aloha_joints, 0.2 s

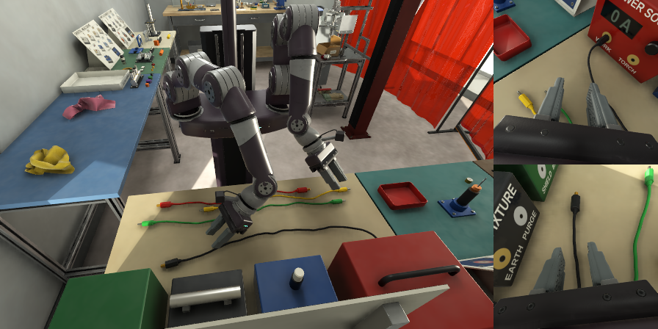R joints -30 55 20 73 124 -59 141, 521 -109 920, 24 -68 -69, -94 -35 1, 36. L joints -2 -17 77 99 63 -36 153, 425 291 1001, 56 50 -66, 65 -76 -2, 36. Torso joints 762. Base. Camera 881 -59 1538, -73 9 -68, 13 99 0
[-0.043, -0.297, 1.337, 1.730, 1.103, -0.631, 2.667, 0.38, -0.519, 0.961, 0.346, 1.268, 2.158, -1.030, 2.462, 0.39, 0.762, 0.000, 0.000, 0.000]

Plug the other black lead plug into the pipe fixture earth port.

[-0.175, -0.200, 1.201, 1.777, 1.444, -0.695, 2.602, 0.38, -0.518, 0.959, 0.347, 1.270, 2.156, -1.028, 2.462, 0.39, 0.762, 0.000, 0.000, -0.001]
